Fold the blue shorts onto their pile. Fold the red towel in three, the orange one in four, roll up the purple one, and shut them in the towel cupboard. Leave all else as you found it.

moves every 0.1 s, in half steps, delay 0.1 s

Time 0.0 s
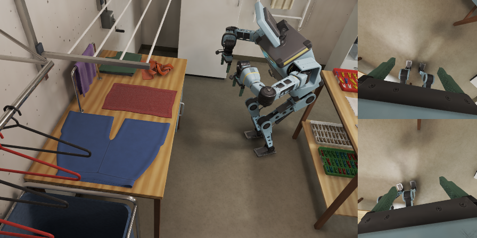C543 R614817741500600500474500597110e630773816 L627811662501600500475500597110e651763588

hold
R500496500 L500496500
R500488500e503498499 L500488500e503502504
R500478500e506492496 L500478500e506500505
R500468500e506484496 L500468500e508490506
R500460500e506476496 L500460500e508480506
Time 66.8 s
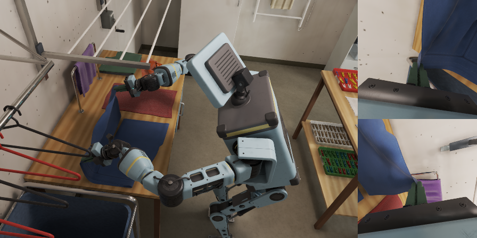C543 R428740554407535511466406504002e535722603 L407765456416553510553585494003e507731395

R548504496 L549494494
R548506496501500498500e517496519 L537500496
R548508496499500497500e519494520 L533502496
R548508496499500497500 L532502497
R549510494500500496500 L533502496
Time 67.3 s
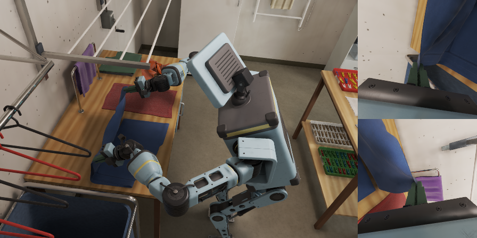C543 R442740553407536511465407505002e540721609 L420763454416553510553585494003e512730386

R549510494 L532504497
R548512496500500496500 L530506497
R546518495 L530510497499500497500
R546518495500500496500 L530512497
R546520495500500496500 L530512497499500497500
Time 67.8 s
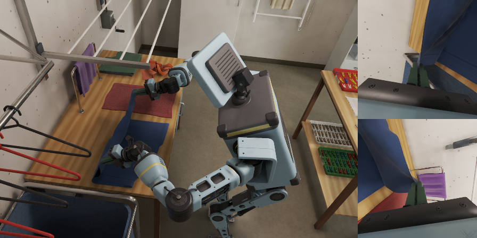C543 R455744552408539510461408505002e544723613 L428765453416554510553584494003e515731381

R546520495500500496500e510500507 L530512497500500496500
R546522495500502496500 L530512497
R546528495500500496500 L530518497
R544538496499500493500 L528524498499500497500
R544542496499500493500 L528528498
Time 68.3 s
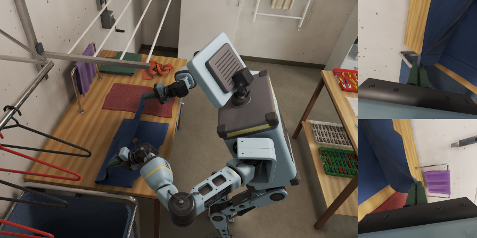C543 R468750550410543510458410505002e547724616 L437769452418556510555583494003e517733378

R544542496 L528526498501500498500
R544542496500500496500 L529526496501500498500
R545542494499500493500 L529526496499500497500
R545542494499500493500e505512503 L528526498499500497500
R542544495501500494500 L528528498e506502492
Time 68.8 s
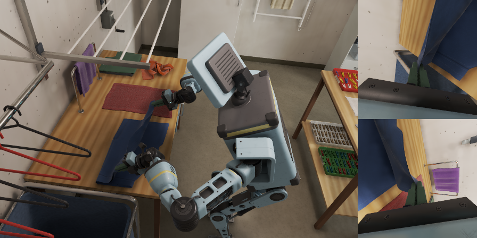C543 R480761549413548510453412506002e550730618 L444776451419558510557582493003e520736375

R537548497500500491500 L523530498500500496500e505504494
R532554497499500488500 L521532499501500494500
R530560497500500487500 L519536498499500493500
R530560497499500488500 L517536497498500495500
R530558497497500488500 L519536498498500495500
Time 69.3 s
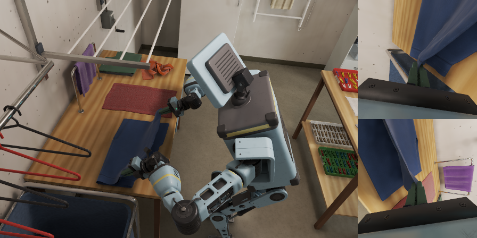C543 R490775548417556510445417506002e551735618 L451784451422561510561579493003e521739374

R529558498497500488500e505518498 L518534500501500494500
R523550498500500491500 L513528500501500494500
R516544499501500494500 L508520497498500495500
R514542498499500493500 L507518499498500495500
R512538499 L506516501500500496500
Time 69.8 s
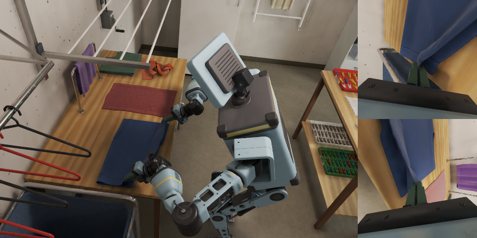C543 R497789547423563509438422508002e553741618 L455792450425565509565576492003e522741374

R507524499499500497500 L504510500
hold
L500500500
hold
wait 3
R511504501501500498500 L509502500499500497500
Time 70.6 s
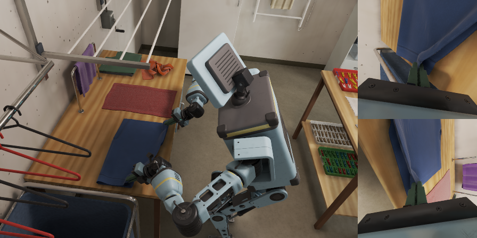C543 R499794547424565508436424508002e553744617 L456795450426567509566575492003e522742374

R524510500502500496500 L519504498500500496500
R529512500502500496500 L522506495500500496500
R526510501502502496500 L521506497500500496500
R515506501 L512504499500500496500
L504502500
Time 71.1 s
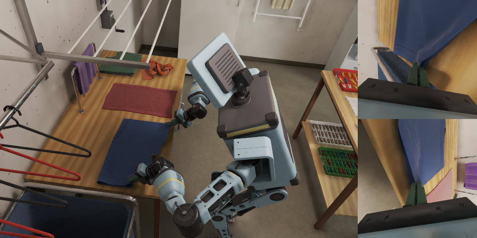C543 R504796547426566509434425508002e554745618 L460796449428569509568572492003e523742372

R500500500
hold
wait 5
R500500500498500499510 L500500500500500500510
R500500500500500500509 L500500500500500500508
hold
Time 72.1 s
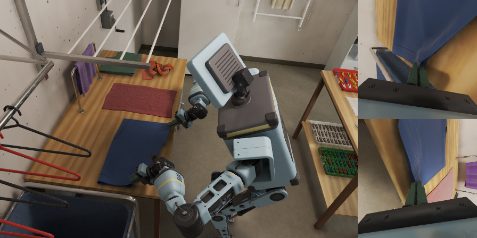C543 R504797547426567509434426508010e554746618 L460796449429570509569572492005e524742372

hold
R500500500500500500511 L500500500500500500511
hold
hold
hold
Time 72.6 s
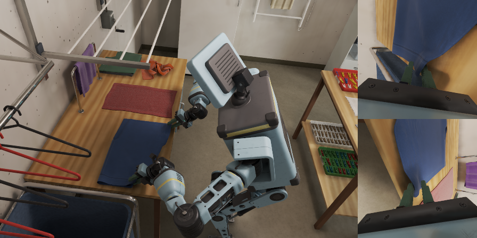C543 R504797547426567510434425508022e554746617 L460796449429570509569572492022e524742372

hold
R504498500499500493500 L507496499
R509496500496498480505e496474503 L519488498500498500505
R512492497495498473500 L526484497
R514490498496500471507 L528484498499500502503e504486491
R514490498496500471500 L529486496e506488492
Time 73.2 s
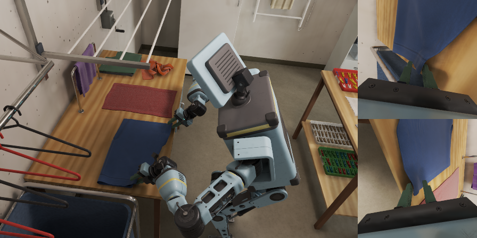C543 R506796547434575508426434509027e554742618 L464794449429570509569572492027e524742371

R514492498496500471507 L528486498500500500506
R510484494498500472500 L514482502499500493500
R501470489498500472506 L494474508497500483507
R496462485496500471500 L479468512498500477500
R494460484496500471507 L478466514499500475507
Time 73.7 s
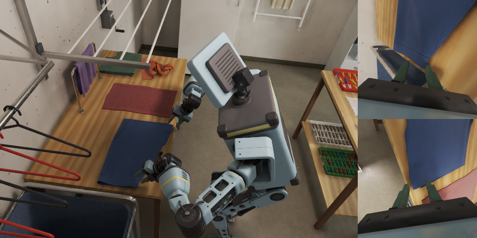C543 R509791546456590505411456511043e551735618 L468789449432573508573568491043e524738370

R494460484496498471500 L478466514497498474500
R496458485498500472505 L478466514497500474505
R490456480499500479500 L471462519499500475500
R480452473499500488505 L462456524498500472505
R472448469 L455452530498500472500
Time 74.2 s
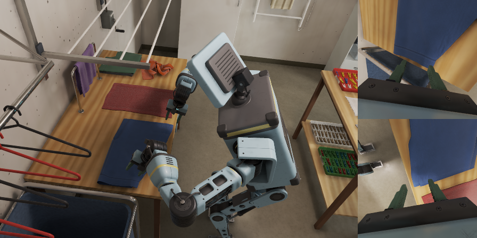C543 R506780541479598503403479511055e544727613 L462779453451587505587549490055e517730378

R472448469499500497505e469468468 L452452532498500472505
R472450469e472464469 L452452531496500471500
R471450468499500497505e471470464 L454450531496498471505
R472450469 L454450531498498472500
R474452470 L456454528498500472500
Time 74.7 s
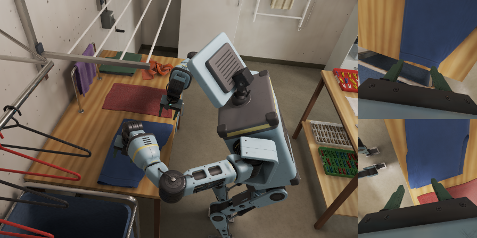C543 R499766533482598502402482512070e535719604 L449766462476597502597524489070e506722397

R478460476500500500500 L464460521498500481500
R490480489 L481482511500498491500
hold
R500500500500500500500 L499500497
hold
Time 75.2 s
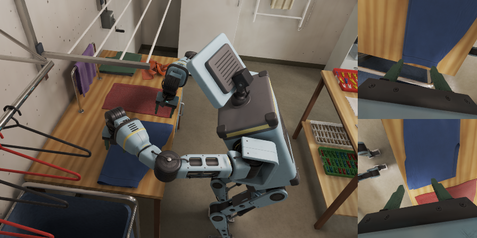C543 R494758528483599502402483512070e531715599 L442758467492600501599508489070e502717414

hold
R486512502499500497500 L539512501498500499500e505500471
R473522505 L580522504499500497500e510508447
R468526507500500496500 L595526505e511516443
R470526508 L595526505500500496500e512516451
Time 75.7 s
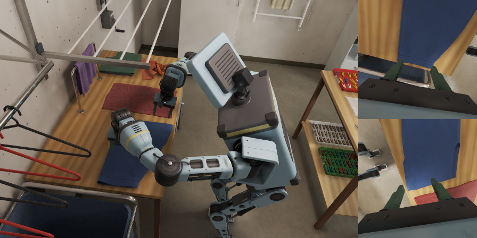C543 R491760529484599502402484512070e531716598 L450760467492600500599508489070e503718407

R468524507499500497500 L596526508
R468524507499500497500 L596526508500500496500
R468524507500500496500 L596526508500500496500
R469526505 L597526506500500496500
R469524505499500497500 L597524506500502496500
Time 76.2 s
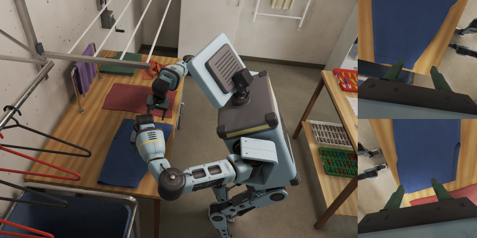C543 R483767531488599501401488512070e529721596 L476767468494600500599506489070e506723396

R470524508499500497500 L595526505500500496500e508512484
R468524507500500496500 L594526507500500496500e505510494
R468524507 L594526507501500494500e504512497
R469526505499500497500 L596526508501500494500
R471526504499500497497 L591524514500500496497
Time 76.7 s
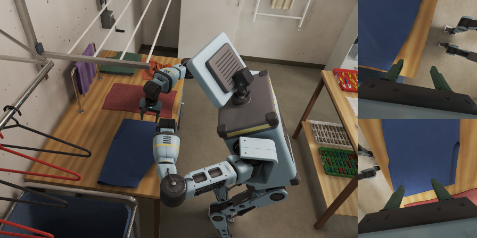C543 R474774533492600501401492512070e527723592 L502774469498600500599502488070e508726392

R479520488500500496500 L568522543
R487518472500500496495 L540520574
R491518463500500496500 L528518591
R493518463500500496497 L529518593499500497495e477506604
R493516463500500496500 L529518593
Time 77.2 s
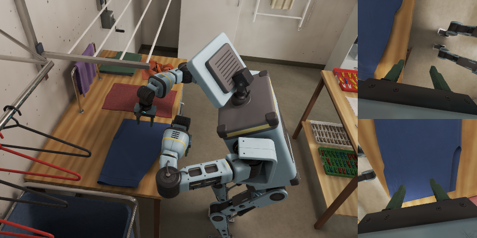C543 R469780528496600501401496512063e524727585 L518780483499600499599500488067e503731408

R493516463499500497496 L527518592
R492516461499500497500 L527518592
R493516463500500496500e489504462 L526516585502500501500
R497510479499500497500e494498480 L517510552
R499504493 L507504519502500501497
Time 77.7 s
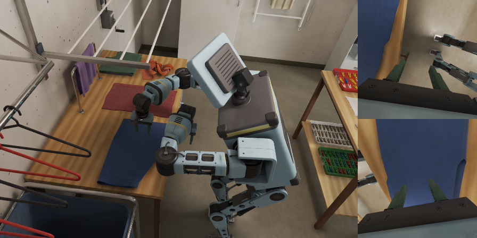C543 R467784518500600501401500512056e520729575 L526785508500600499599500488062e502733434

L500500500
hold
hold
hold
B501500500
B508503500
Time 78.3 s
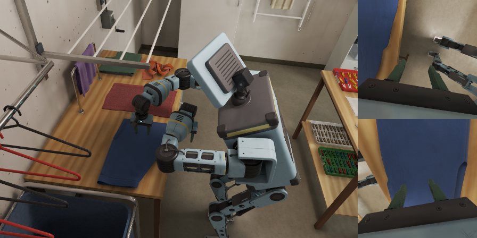C543 R467785517500600500401500512056e520729574 L527785510500600500599500488059e502734437

B521508500
B535513500
B546517500
B553519500
B554520500
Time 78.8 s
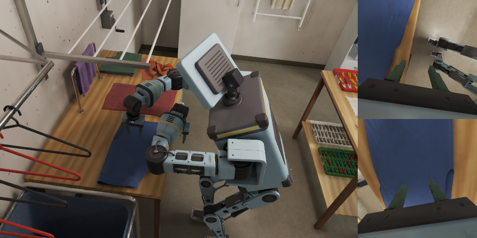C543 R453785514500600500401500512056e506729571 L513785507500600500599500488059e488734433

B550518500
B541515500
B528510500
B513505500
hold
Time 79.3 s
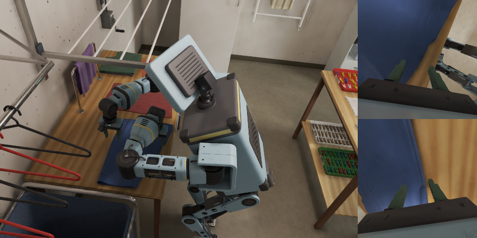C543 R427785508500600500401500512056e481729565 L487785501500600500599500488059e463734427

hold
hold
hold
hold
hold
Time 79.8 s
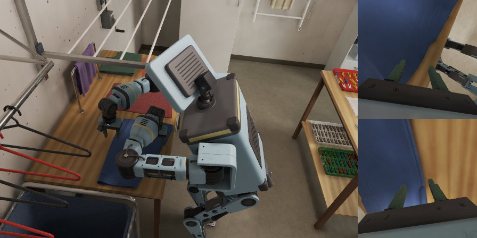C543 R428785508500600500401500512056e480729565 L487785501500600500599500488059e463734427

hold
R503524499 L500520500
R503548499 L498542499
R504558500 L498552499
R504552500 L497548501
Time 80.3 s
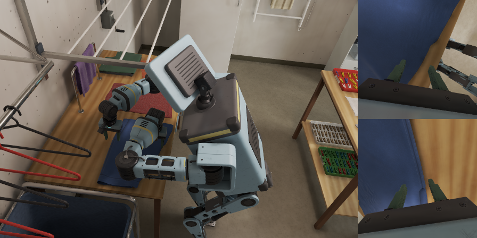C543 R428790508500600500401500512056e480731565 L487789501500600500599500488059e463736427

R503542499 L499538502
R500532500 L500530500
R500526500 L500526500
R500524500 L498524499
R500514500 L500514500
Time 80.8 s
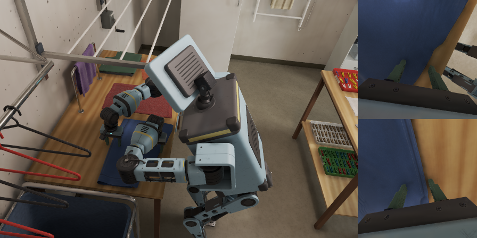C543 R429801508500600500401500512056e481737564 L487800501500600500599500488059e464742427

hold
hold
R500502500 L500502500
R500504500 L500504500
R500504500
hold
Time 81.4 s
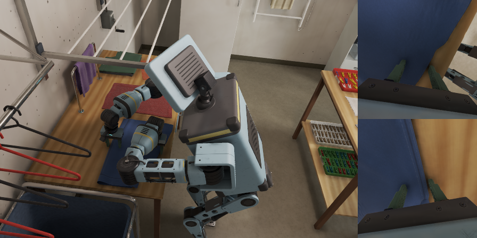C543 R429803508500600500401500512056e481738564 L486802501500600500599500488059e464743427

hold
R500502500 L500504500
R500504500 L500506500
R500504500
hold
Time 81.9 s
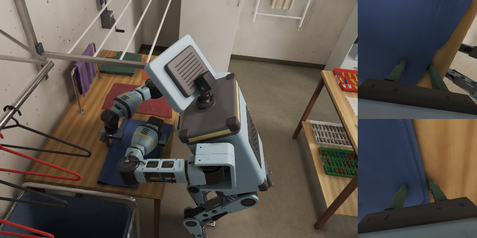C543 R429804508500600500401500512056e481739564 L486802501500600500599500488059e464743427

hold
hold
R500504500 L500506500
R500506500 L500508500
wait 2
R502506501499502493496 L498508499502502505496
R504508502498502486490 L496510500502502510490
